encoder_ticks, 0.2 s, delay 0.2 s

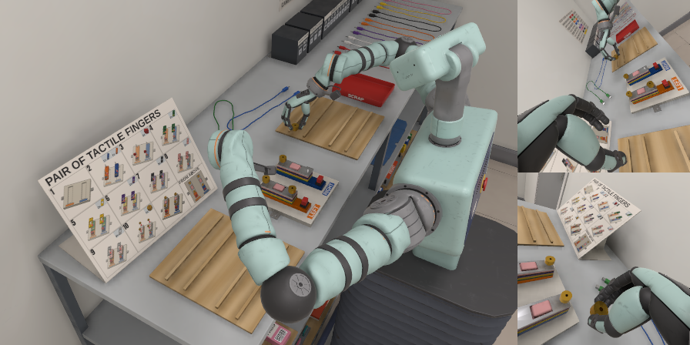R joints 74 71 -52 124 94 -69 68, 469 -113 997, -9 22 -97, 87 48 3, 15, tips 12 25 104, 18 52 105, 4 54 105. L joints 60 93 -23 115 143 -86 9, 429 263 1097, 0 0 -100, -50 87 0, 42, tips 13 -12 105, 18 -66 105, 4 -67 105. Torso joints 209. Base. Camera 11 926 1847, 36 -64 -68, -87 -50 1
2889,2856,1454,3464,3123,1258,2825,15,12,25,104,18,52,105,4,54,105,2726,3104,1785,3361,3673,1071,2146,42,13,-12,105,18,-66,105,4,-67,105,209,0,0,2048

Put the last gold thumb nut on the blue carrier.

2848,2781,1422,3547,3066,1284,2763,0,13,36,101,17,44,102,4,49,103,2726,3104,1785,3362,3673,1071,2146,42,13,-12,104,18,-67,105,4,-66,105,209,0,0,2048
